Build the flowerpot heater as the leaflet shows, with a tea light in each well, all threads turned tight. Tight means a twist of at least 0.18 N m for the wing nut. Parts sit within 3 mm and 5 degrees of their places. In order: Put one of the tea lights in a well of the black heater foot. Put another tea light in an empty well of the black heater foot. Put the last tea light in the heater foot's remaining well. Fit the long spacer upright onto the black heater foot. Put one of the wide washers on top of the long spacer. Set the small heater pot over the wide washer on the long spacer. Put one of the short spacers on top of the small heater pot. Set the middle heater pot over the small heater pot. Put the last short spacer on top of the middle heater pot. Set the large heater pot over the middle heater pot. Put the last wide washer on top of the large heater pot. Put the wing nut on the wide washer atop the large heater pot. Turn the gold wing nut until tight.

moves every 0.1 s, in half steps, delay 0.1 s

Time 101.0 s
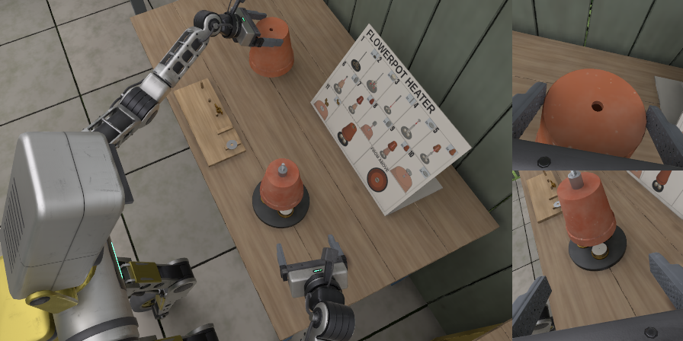C564 R519722315486557581599500517104e495729219 L505727477580549535540500408103e416719405

L487436409502530499500
L486438407501530497500
L487438409501528497500e481508501
L487438409499528498500e490502502
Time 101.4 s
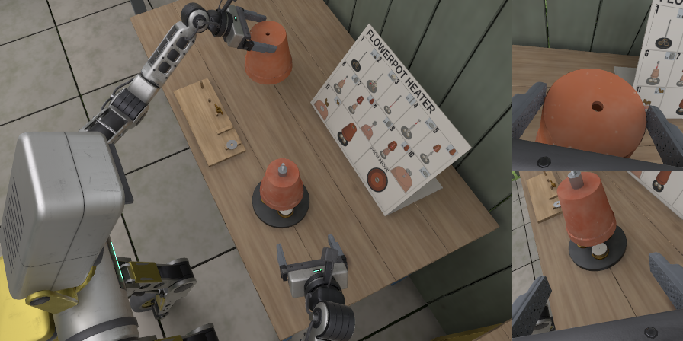C564 R519722315486557581599500517104e495729219 L502714458585549518520500402103e409721406

L486438407499530498500e493496505
L484438408501530497500e496492506
L484436408502530499500e501490504
L484436408500530500500
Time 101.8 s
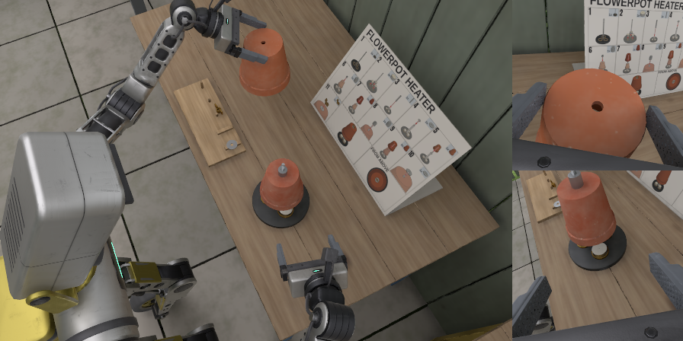C564 R519722315486557581599500517104e495730219 L499701438587549499499500400103e407721407

L484438408499528498500
L484440408499528498500
L484440412499528498500
L486444422499526498500
